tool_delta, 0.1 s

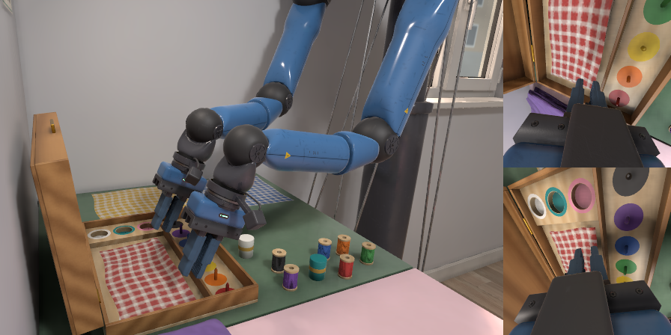R -171 350 732, -36 91 -20, 81 41 42, 15. L -84 351 569, -37 91 -19, 80 41 43, 15. Base. Camera 410, 1 29 96, 100 -5 0

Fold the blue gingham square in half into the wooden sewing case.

R504503481498501500500 L504502482498500500500
